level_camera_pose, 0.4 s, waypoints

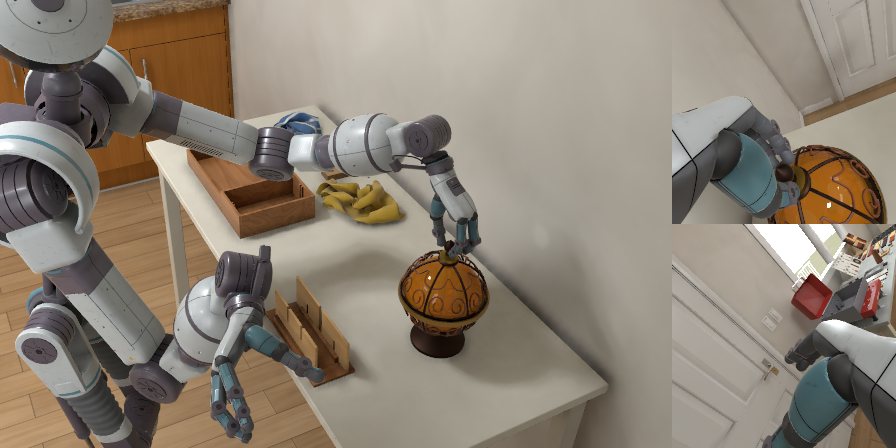R -63 901 782, 69 25 -68, -70 0 -71, 119, tips 21 -14 152, 30 130 154, 6 130 155. L 283 1082 1400, 0 100 -1, -67 0 75, 24, tips 23 -37 153, 34 -80 154, 8 -82 154. Base. Camera 1379, 1 59 80, 100 -2 0
R484725445569525432430500429119t500500500i500500500m500500500 L571770600500600499433500575024t500500500i500500500m500500500 B500500500

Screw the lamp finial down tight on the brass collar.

L571770600500600499400500500024t499500500m500501500
